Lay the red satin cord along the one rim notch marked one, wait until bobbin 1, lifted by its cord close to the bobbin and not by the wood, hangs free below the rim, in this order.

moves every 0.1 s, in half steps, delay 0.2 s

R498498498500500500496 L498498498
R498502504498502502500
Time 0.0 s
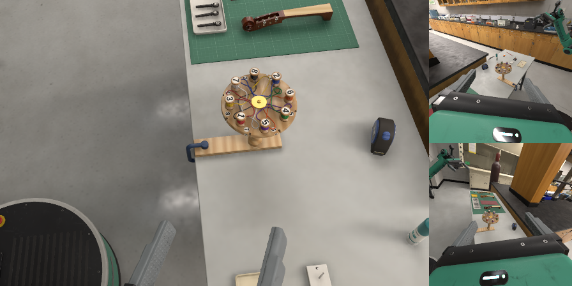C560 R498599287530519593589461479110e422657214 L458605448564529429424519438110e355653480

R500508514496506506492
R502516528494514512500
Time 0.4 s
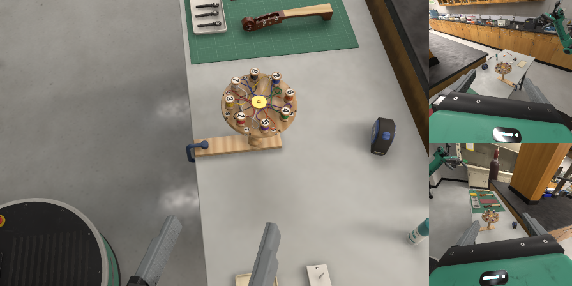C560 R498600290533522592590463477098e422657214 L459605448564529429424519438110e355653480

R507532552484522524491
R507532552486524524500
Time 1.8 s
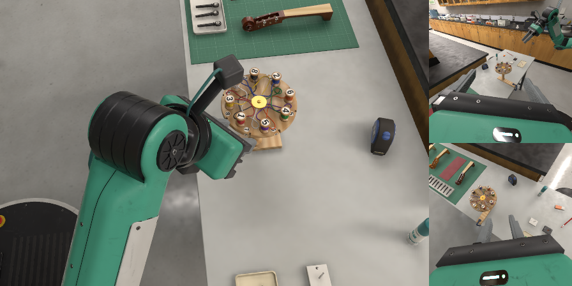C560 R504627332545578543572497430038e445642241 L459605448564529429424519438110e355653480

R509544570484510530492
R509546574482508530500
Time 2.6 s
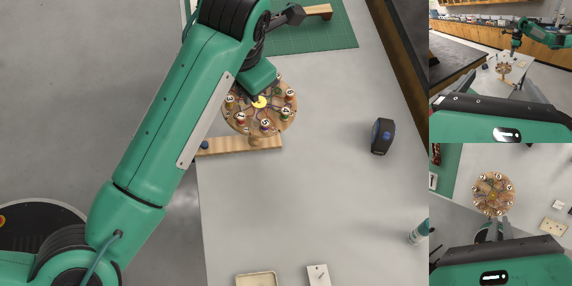C560 R509648364509599514561505421010e453629283 L459605448564529429424519438110e355652480

hold
R500498496502500500500
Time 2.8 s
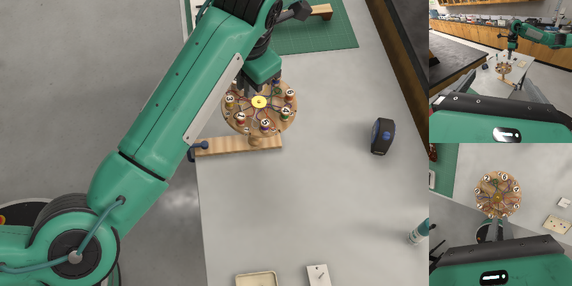C560 R510651369503599510560506420010e452625292 L459605449564529429424519438110e355652480

hold
hold
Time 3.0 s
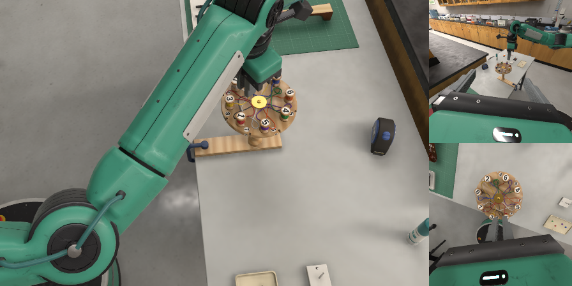C560 R510651369504599510559506420010e452625294 L459605448564529429424519438110e355652480

R498506498
R502518496
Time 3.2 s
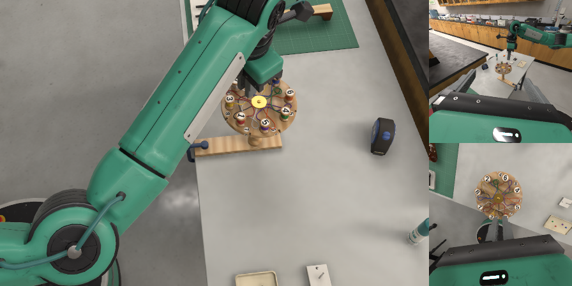C560 R510651369503599510560506420010e452624294 L459605448564529429424519438110e355652480

R506534494
R508546494500502500500e490524508
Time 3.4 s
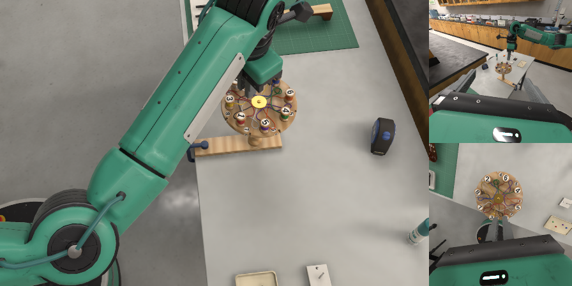C560 R510652369503599510560506420010e452625294 L458605449564529429424519438110e355652480

R506550494
R504544496
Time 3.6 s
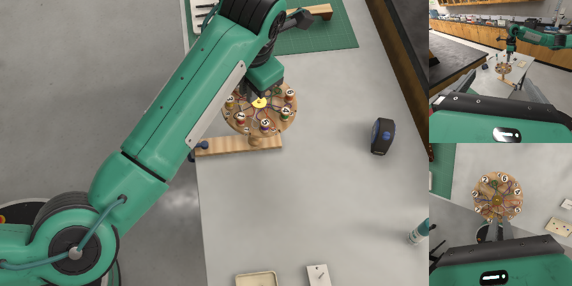C560 R511657369503599510559506420010e451626294 L459605448564529429424519438110e355652480

R502536496
R500530496
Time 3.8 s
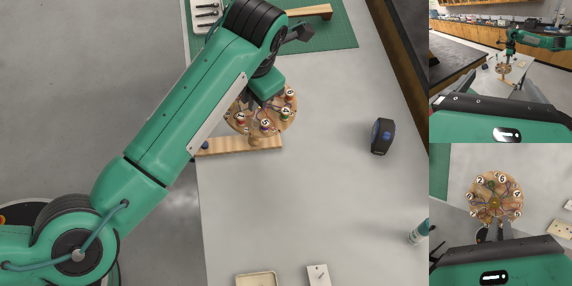C560 R512662369503599510559506419010e450629294 L459605448564529429424519438110e355653480

R496524498
R496516498
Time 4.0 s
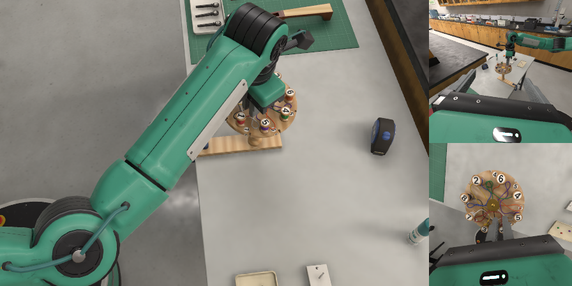C560 R513666368503599510559506419010e450631294 L459605448564529429424519438110e355652480

R498508498
hold
